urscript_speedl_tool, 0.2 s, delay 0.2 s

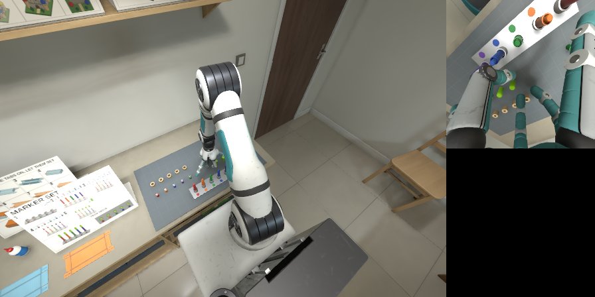R -75 861 540, 1 100 0, -55 1 84, 37, tips 0 -27 146, 110 -35 132, 15 21 146, -15 22 146, -112 -36 130. Base. Camera 1000, 0 80 60, 100 0 0

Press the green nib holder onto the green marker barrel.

speedl(in_tool([0.186, 0.056, 0.087, 0.00, 0.00, 0.00]), a=5)
rq_move(194)
set_thumb([0.000, 0.000, 0.000])
set_index([0.000, 0.000, 0.000])
set_middle([0.000, 0.000, 0.000])
set_ring([0.000, 0.000, 0.000])
set_little([0.000, 0.000, 0.000])
set_base([0.000, 0.000, 0.00])
